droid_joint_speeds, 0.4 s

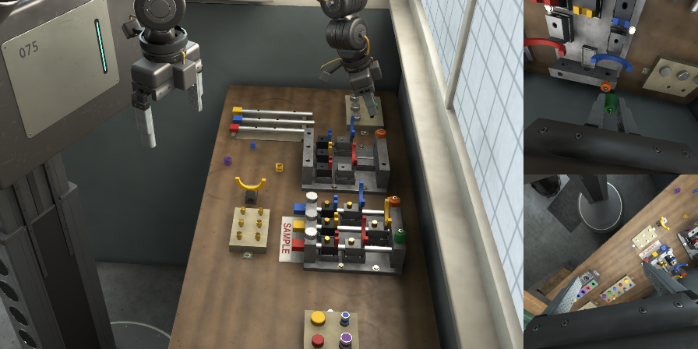R joints 134 -5 -96 119 -57 33 -138, 312 42 406, 0 0 -100, 0 100 0, 110. L joints 69 87 -89 101 -54 -19 128, 424 637 147, 33 18 -93, -47 88 1, 21. Torso joints 874. Base. Camera 875 -576 964, -42 65 -63, 84 54 0

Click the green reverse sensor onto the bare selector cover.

[0.00, 0.00, 0.00, 0.00, 0.00, 0.00, 0.00, 0.00, 0.13, -0.51, -0.02, -0.03, -0.29, -0.23, 0.47, 1.00, -0.002, 0.000, 0.000, 0.000]
